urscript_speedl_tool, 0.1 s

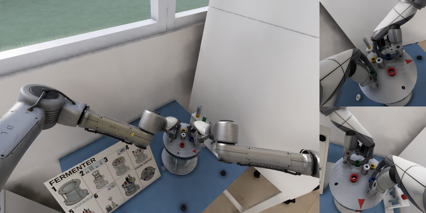R 153 651 401, -19 98 -5, -26 0 97, 7, tips 17 35 122, 19 67 124, 7 48 68, -11 46 60. L 73 650 416, 15 98 -11, -57 0 -82, 6, tips 17 -35 122, 19 -67 123, 7 -48 68, -11 -47 60. Base. Head -4 46. Camera 1621, 0 72 69, 100 0 0

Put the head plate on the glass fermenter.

speedl(in_tool([-0.002, 0.004, 0.018, 0.00, 0.00, 0.00]), a=5) # right
rq_move(255) # right
set_thumb([0.000, 0.000, 0.000]) # right
set_index([0.000, 0.000, 0.000]) # right
set_middle([0.000, 0.000, 0.000]) # right
set_ring([0.000, 0.000, 0.000]) # right
speedl(in_tool([-0.007, -0.001, 0.017, 0.00, 0.00, 0.00]), a=5) # left
rq_move(255) # left
set_thumb([0.000, 0.000, 0.000]) # left
set_index([0.000, 0.000, 0.000]) # left
set_middle([0.000, 0.000, 0.000]) # left
set_ring([0.000, 0.000, 0.000]) # left
set_base([0.000, 0.000, 0.00])
set_head([0.00, 0.00])
